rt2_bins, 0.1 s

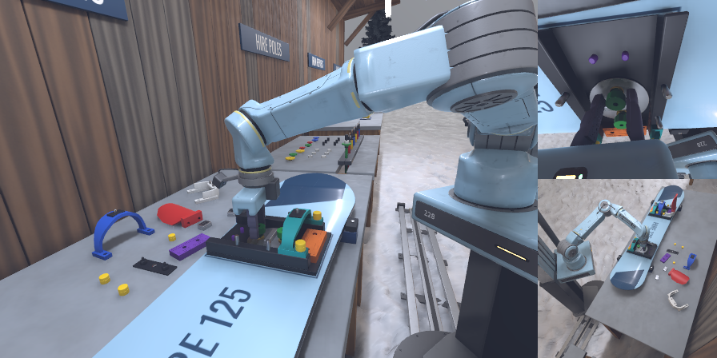R 609 -61 76, 0 0 -100, -54 -84 0, 32. Base. Camera 715 425 325, -25 -92 -30, -96 28 -7

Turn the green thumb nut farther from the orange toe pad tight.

0 131 128 128 128 128 171 142 128 128 128
